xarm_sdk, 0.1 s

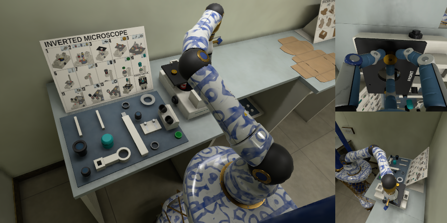R 602 -141 149, 0 1 -100, -90 44 0, 24, tips 0 -21 146, 17 9 146, -19 9 146. Base. Camera 11 409 754, 50 -37 -78, -44 -89 14
arm.set_servo_cartesian([602.1, -140.5, 148.9, 179.9, 0.4, -116.1])
arm.set_gripper_position(145)
arm.move_thumb(0.0, -21.0, 146.3)
arm.move_index(16.7, 8.8, 145.7)
arm.move_middle(-18.5, 8.8, 145.7)
base.move(0.0, 0.0, 0.0)

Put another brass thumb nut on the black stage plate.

arm.set_servo_cartesian([602.0, -140.5, 148.6, 179.9, 0.4, -116.0])
arm.set_gripper_position(171)
arm.move_thumb(0.0, -23.0, 146.3)
arm.move_index(18.4, 10.5, 145.8)
arm.move_middle(-20.5, 9.8, 145.7)
